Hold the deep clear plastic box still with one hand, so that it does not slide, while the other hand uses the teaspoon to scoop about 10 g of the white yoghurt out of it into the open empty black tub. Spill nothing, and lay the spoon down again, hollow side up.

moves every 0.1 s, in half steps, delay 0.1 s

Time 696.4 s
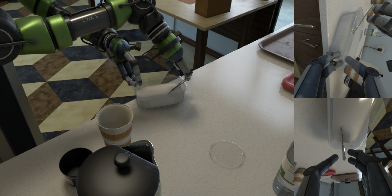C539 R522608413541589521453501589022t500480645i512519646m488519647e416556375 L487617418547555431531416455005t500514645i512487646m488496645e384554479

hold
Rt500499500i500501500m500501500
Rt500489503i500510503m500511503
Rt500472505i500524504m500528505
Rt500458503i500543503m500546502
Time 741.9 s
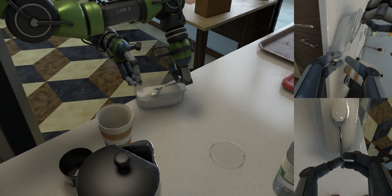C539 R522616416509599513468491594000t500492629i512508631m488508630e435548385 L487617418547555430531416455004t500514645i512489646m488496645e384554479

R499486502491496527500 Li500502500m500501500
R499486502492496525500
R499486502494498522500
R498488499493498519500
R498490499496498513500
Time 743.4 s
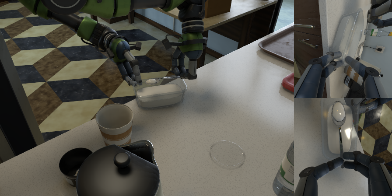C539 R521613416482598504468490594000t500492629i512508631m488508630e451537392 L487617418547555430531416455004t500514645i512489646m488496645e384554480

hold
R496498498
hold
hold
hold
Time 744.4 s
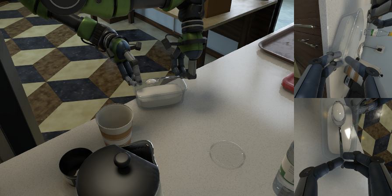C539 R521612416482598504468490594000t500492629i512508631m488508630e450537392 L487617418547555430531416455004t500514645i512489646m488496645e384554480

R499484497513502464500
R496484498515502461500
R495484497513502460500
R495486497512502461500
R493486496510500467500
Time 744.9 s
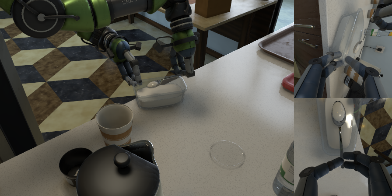C539 R522610416507599512467491594000t500492629i512508631m488508630e436548385 L487617418547555430531416455004t500513645i512489646m488496645e384554479

R495490497510500471500
R495492497508500479500
hold
R496498498503500495500
hold
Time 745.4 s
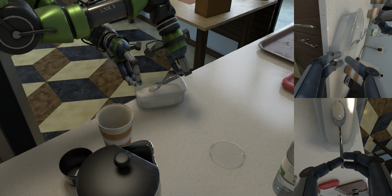C539 R521608416526595518466491593000t500492629i512508631m488508630e425553380 L487617418547555430531416455004t500514645i512489646m488496645e384554479

hold
R498498499
Lm500502499
hold
hold
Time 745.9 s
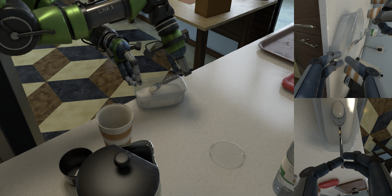C539 R521608416527594519465491593000t500492629i512508631m488508630e425553380 L487617418547555430531416455004t500514645i512489646m488496645e384554479

hold
hold
hold
hold
hold
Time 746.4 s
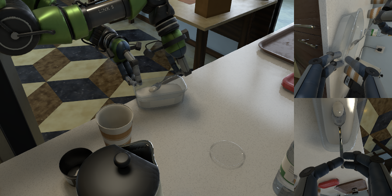C539 R521608416527594519465491593000t500492629i512508631m488508630e425553380 L487617418547555430531416455004t500514645i512489646m488496645e384554479

hold
R502504501496500513500
R504510502490500529500
R505514503486500538500
R504514502487498540500
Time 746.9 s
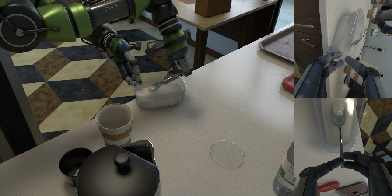C539 R521609416520597517466491594000t500492629i512508631m488508630e429552382 L487617418547555431531416455004t500513645i512489646m488496645e384554479

R502514501487498540500
R500512500487498540500
R496510498487498536500
R496508500490500529500
R495506497495500520500
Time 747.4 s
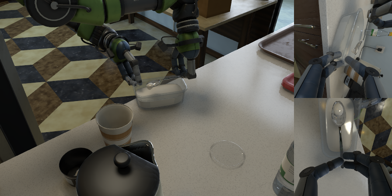C539 R522612416490599506468490594000t500492629i512508631m488508630e446541390 L487617418547555430531416455004t500514645i512489646m488497645e384554480

R496502498497500512500
hold
hold
hold
R498498499500500500500
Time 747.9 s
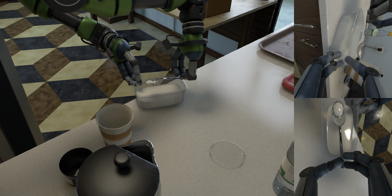C539 R521613416480598503469490594000t500492629i512508631m488508630e452536392 L487617418547555430531416455004t500514645i512489646m488497645e384554480

hold
hold
hold
hold
hold
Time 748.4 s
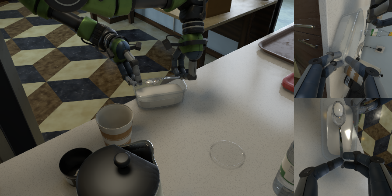C539 R521613416480598503469490594000t500492629i512508631m488508630e452536393 L487617418547555430531416455004t500514645i512489646m488497645e384554480

R494496495
R476480477
R453462455500498500500
R436450440501496498500
R431446433
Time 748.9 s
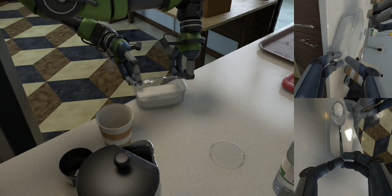C539 R518610413480598503468490594000t500492629i512508631m488508630e446541389 L487617418547555430531416455004t500514645i512489646m488497645e384554480

R430450430
R431456428500498500500
R431464426
R432470425
R432478420
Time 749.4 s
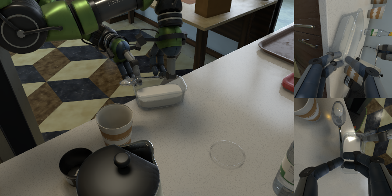C539 R503600398482598504466490594000t500492629i512508631m488508630e428552378 L487617418547555430531416455004t500514645i512489646m488497645e384554479

R434484416
R438490414499502502500
R442492414
R449496413500502500500
R455498414
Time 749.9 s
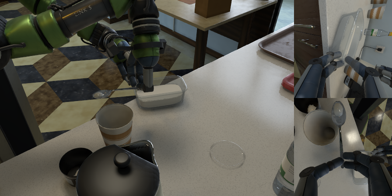C539 R489596379481598504467490594000t500492629i512508631m488508630e412557369 L487617418547555430531416455004t500514645i512489646m488497645e384554479

R463502413498502499500
R469502414498502499500
R472504415499502497500
R474504421501502494500
R479504434500504487500
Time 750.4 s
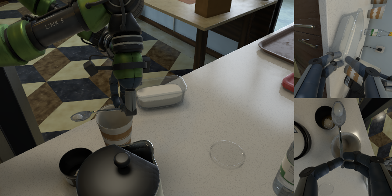C539 R481597360482598505468490594000t500492629i512508631m488508630e401559365 L487617418547555430531416455004t500514645i512489646m488497645e384554479

R483504447499504479500
R491504464498506472500
R494504479500508464500
R495504488500510460500
R495502491499510457500
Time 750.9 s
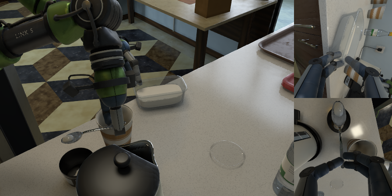C539 R478598349499600505471495595000t500492629i512508631m488508630e389558365 L487617418547555431531416455004t500514645i512489646m488497645e384554479

R493500492499510457500
R491498491499512457500
R489498490499514457500
R489498490499514457500
R487496491499514457500
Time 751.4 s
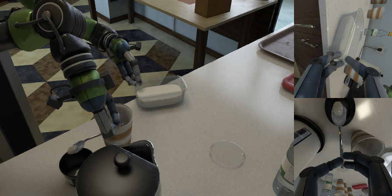C539 R478598347532595503479504598000t500492629i512508631m488508630e370555365 L487617418547555431531416455004t500514645i512489646m488497645e384554479

R485498490498514459500
R482498491498516459500
R482500491499516462500
R482500491499514466500
R486500493501512471500
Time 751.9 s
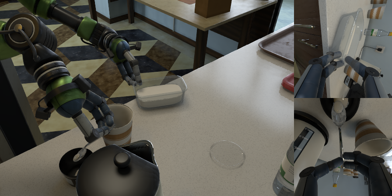C539 R475597344560580496493510599000t500492629i512508631m488508630e354549365 L487617418547555431531416455004t500514645i512488646m488497645e384554479

R491500496501508480500
R495500497499504488500
R498502499498502495500
hold
R500500500
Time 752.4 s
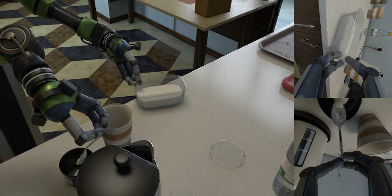C539 R473597343571570492500511599000t500492629i512508631m488508630e349546363 L487617418547555431531416455004t500513645i512488646m488497644e384554479

hold
hold
hold
hold
hold
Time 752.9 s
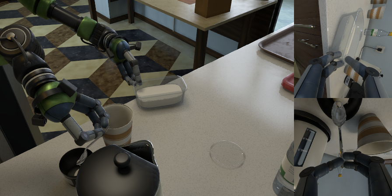C539 R473597343571570492501511599000t500492629i512508631m488508630e349546363 L487617418547555431531416455004t500513645i512488646m488497644e384554479

hold
hold
hold
hold
Lt500495499i500503499
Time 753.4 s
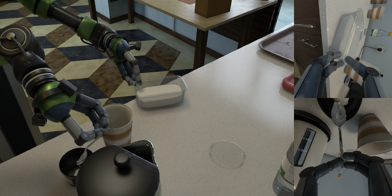C539 R473597343571570492501511599000t500492629i512508631m488508630e349546363 L487617418547555431531416455004t500513645i512488646m488497644e384554479

hold
hold
hold
hold
R500502500
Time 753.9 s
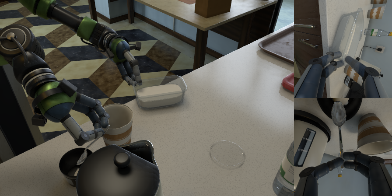C539 R473597343571570492501511599000t500492629i512508631m488508630e349546363 L487617418547555431531416455004t500514646i512489646m488497644e384554479

hold
hold
hold
R509498504502494514500
R516498508501488530500
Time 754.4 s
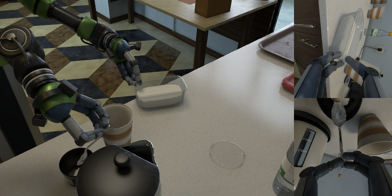C539 R473597343571570492501511599000t500492629i512508631m488508630e349546363 L487617418547555431531416455004t500514646i512489646m488497644e384554479

R522498511501484538500
R519498511501482543500 Lm500499500
R516498512501482543500
R514500512501482543500
R513502511501484543500
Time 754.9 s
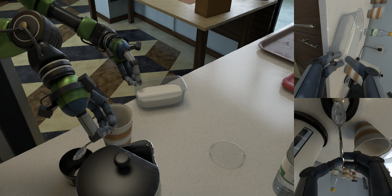C539 R476597345550587499487508599000t500492629i512508631m488508630e360551365 L487617418547555430531416455004t500514646i512489646m488497644e384554479

R513502511503486544500
R514500512503486544500
R519496511503486544500
R525494512503486544500
R536490513502486541500
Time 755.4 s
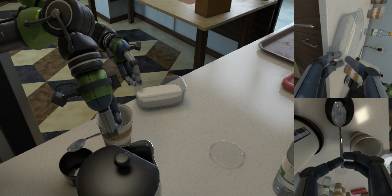C539 R479598348519598505474500597000t500492629i512508631m488508630e379557365 L487617418547555431531416455004t500514646i512489646m488496644e384554479

R553494515501488534500
R568502516498492526500
R585514517495496520500
R597522516493498514500
R599532515491498509500
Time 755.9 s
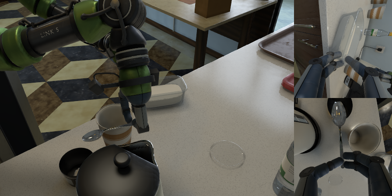C539 R491598351493600506468492594000t500492629i512508631m488508630e404558364 L487617418547555431531416455004t500514646i512489646m488496644e384554479

R594542513492498507500
R583554512493498505500
R572564508493500505500
R558572508494500504500
R547574508496500503500
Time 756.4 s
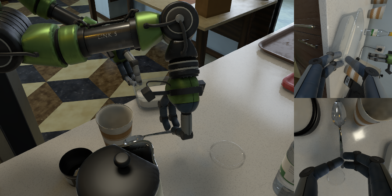C539 R511609354485599499467496594000t500492629i512508631m488508630e427554366 L487617418547555430531416455004t500514646i512489646m488496644e384554480

R533572505497500501500
R523566502497500501500
R513562502
R506556501
R502538501
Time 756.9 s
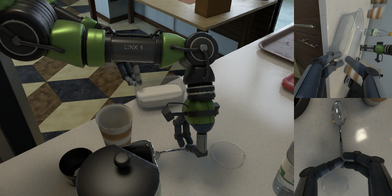C539 R519625355483598497467497594000t500492629i512508631m488508630e439549367 L487617418547555430531416455004t500514646i512489646m488496644e384554480

R497518501
hold
hold
hold
hold
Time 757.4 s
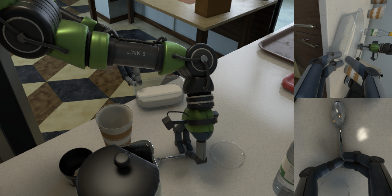C539 R519630355483599497467497594000t500492629i512508631m488508630e441548368 L487617418547555430531416455004t500514646i512489646m488496644e384554479

hold
R500500500
R500504500
R500506500 Lt500494498i500502500
R498508499
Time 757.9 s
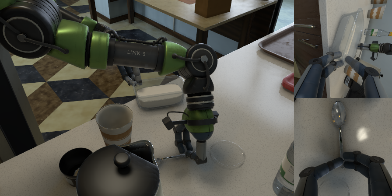C539 R520630355483599497467497594000t500492629i512508631m488508630e441548368 L487617418547555430531416455004t500514646i512489646m488496644e384554479

R498508499
R498508499
R498498499 L498500499
hold
hold
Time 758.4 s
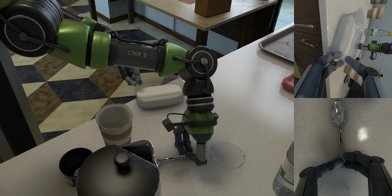C539 R520631355483599497467498594000t500492629i512508631m488508630e442547368 L487617418547555430531416455004t500514646i512489646m488496644e384554479

hold
hold
hold
Rt500505497
Rt500503498i500498498m500498499 Lt500498499i500501500
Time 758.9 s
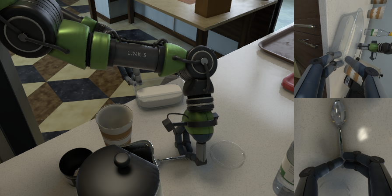C539 R520631355483599497467497594000t500492629i512508631m488508630e441548368 L487617418547555431531416455004t500513646i512489647m488496644e384554480

Rt500497499i500504499m500503499 Lt500501500i500499500
Rt500491500i500508500m500508500 Lt500502500i500498500m500498500
Rt500489501i500509501m500510501 Lt500503500i500496500m500496500
Ri500507501m500507501 Lt500504500i500495500m500495500
Lt500509499i500491500m500487501
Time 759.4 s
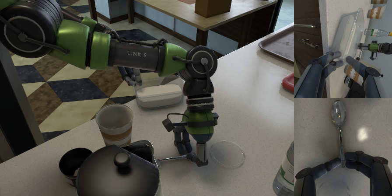C539 R520631355483599497467497594012t500485629i512514630m488514630e441548368 L487617418547555431531416455008t500516646i512487647m488495644e384554480

Lt500507500i500493500m500487502
Lt500504500m500489502
Lm500494501
Lm500497501
Lm500498500
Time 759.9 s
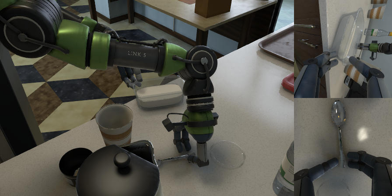C539 R520631355483599497467497594019t500481629i512517631m488517631e441548368 L487617418547555431531416455026t500523646i512479647m488481646e384554480

hold
R498492499 L496494505m500499500
R498482499 L490490511
R498462499 L485484517
R497444501 L484482519
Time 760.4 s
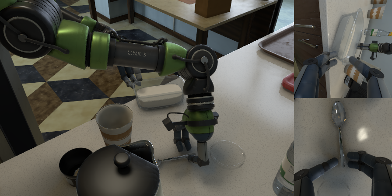C539 R520630355483599497467497594019t500481629i512517631m488517631e441548367 L486616419547555431531416455027t500523646i512479647m488479646e383554479

R497428501 L481476524
R497420501 L480472528
R500414500 L478466531
R497414501 L474462534
R497434501 L474460534
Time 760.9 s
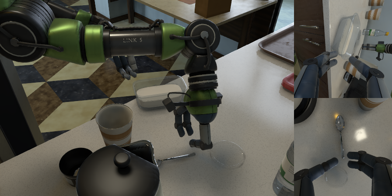C539 R520617355484599497467498594019t500481629i512517631m488517631e437550367 L483612424547555431531416455027t500523646i512479647m488479646e376552476

R497464501 L474460534
L481470526
R498496499 L488484514
hold
hold
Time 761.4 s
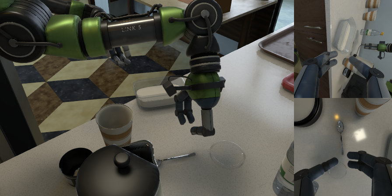C539 R519606355483599497467497594019t500481630i512517631m488517631e437550367 L478604431547555431531416455027t500523646i512479647m488479646e370549469

hold
hold
hold
hold
hold
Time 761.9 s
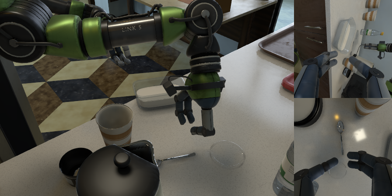C539 R520606355483599497467497594019t500481629i512517631m488517631e437550367 L478604431547555431531416455027t500523646i512479647m488479646e370549468

R497498501
hold
hold
hold
hold
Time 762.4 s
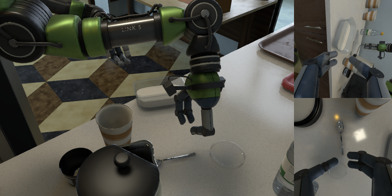C539 R519606355483599497467497594019t500481630i512517631m488517631e437550367 L478604431547555431531416455027t500523646i512479647m488479646e370549469

hold
hold
hold
hold
hold
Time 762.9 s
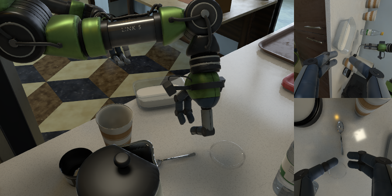C539 R519606355483599497467497594019t500481630i512517631m488517631e437550367 L478604431547555431531416455027t500523646i512479647m488479646e370549469

hold
hold
hold
hold
hold
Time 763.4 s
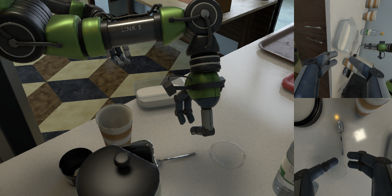C539 R519606355483599497467497594019t500481630i512517631m488517631e437550367 L478604431547555431531416455027t500523646i512479647m488479646e370549469

done
